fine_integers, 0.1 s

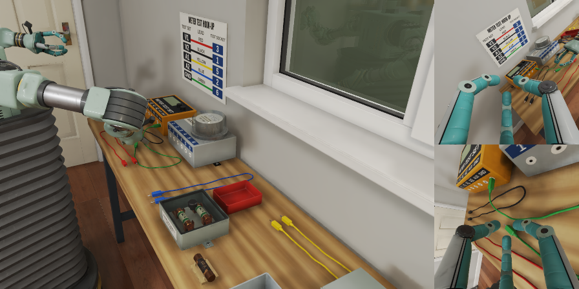R 467 -204 812, 63 50 -59, -46 -37 -81, 26, tips 0 -21 146, 18 11 147, -18 11 146. L 441 233 1107, 67 -73 -15, -74 -67 0, 28, tips 0 22 147, 19 -11 146, -19 -11 146. Base. Camera -245 -1243 1397, 67 59 -45, 66 -75 0
46714,-20384,81211,-20282,9756,-4985,2629,0,-2118,14612,1840,1062,14667,-1813,1062,14638,44118,23308,110655,18712,-8262,16167,2818,0,2205,14684,1931,-1077,14641,-1931,-1077,14641,0,0,0

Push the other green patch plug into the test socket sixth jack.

46584,-18429,79920,-20241,9635,-4964,2600,0,-2094,14610,1842,1084,14670,-1834,1094,14625,44117,23312,110653,18706,-8278,16182,2816,0,2220,14707,1950,-1056,14694,-1949,-1056,14695,15,20,3
